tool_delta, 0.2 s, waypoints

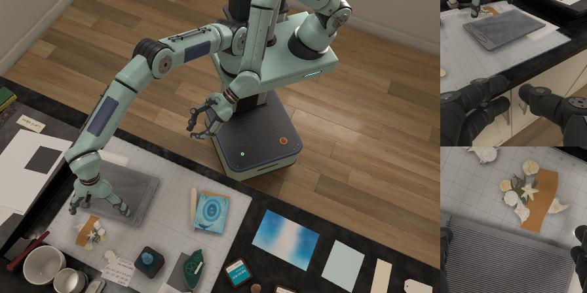R -384 1192 354, -5 96 -27, -100 -3 9, 152, tips 0 -92 177, 15 90 178, -15 90 178. L -69 1156 652, -70 56 -44, -57 -6 82, 12, tips 0 18 177, 15 -17 178, -15 -16 178. Camera 2149, 2 89 45, 100 -3 0

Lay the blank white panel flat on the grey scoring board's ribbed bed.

R521495510496503514500t500501500i500499501m500500500 L500500500500500500499t500500500i500501500m500500500
